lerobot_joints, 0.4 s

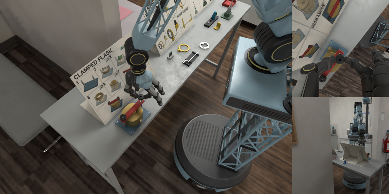R joints -25 32 4 123 -3 27 -163, 520 248 138, -4 -1 -100, -97 -24 5, 23, tips 0 -25 176, 30 98 175, 0 21 178, -30 94 176. Torso joints 656. Base. Camera 303 749 924, 20 -53 -83, -93 -36 0
{"j1.pos": -25.0, "j2.pos": 32.4, "j3.pos": 3.7, "j4.pos": 123.0, "j5.pos": -3.2, "j6.pos": 27.3, "j7.pos": -162.8, "grip.pos": 15, "thumb_x.pos": 0.0, "thumb_y.pos": -25.3, "thumb_z.pos": 175.6, "index_x.pos": 30.3, "index_y.pos": 98.5, "index_z.pos": 175.2, "middle_x.pos": 0.0, "middle_y.pos": 20.6, "middle_z.pos": 177.8, "ring_x.pos": -30.3, "ring_y.pos": 94.1, "ring_z.pos": 176.0, "t1.pos": 656.4, "forward.pos": 0.0, "left.pos": 0.0, "turn_left.pos": 0.0}

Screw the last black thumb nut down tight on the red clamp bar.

{"j1.pos": -23.0, "j2.pos": 32.9, "j3.pos": 5.8, "j4.pos": 123.0, "j5.pos": -5.9, "j6.pos": 26.9, "j7.pos": -160.4, "grip.pos": 5, "thumb_x.pos": 0.0, "thumb_y.pos": -15.8, "thumb_z.pos": 172.6, "index_x.pos": 30.3, "index_y.pos": 98.2, "index_z.pos": 175.3, "middle_x.pos": 0.0, "middle_y.pos": 6.0, "middle_z.pos": 173.0, "ring_x.pos": -30.3, "ring_y.pos": 94.1, "ring_z.pos": 175.9, "t1.pos": 655.7, "forward.pos": 0.0, "left.pos": 0.0, "turn_left.pos": 0.0}
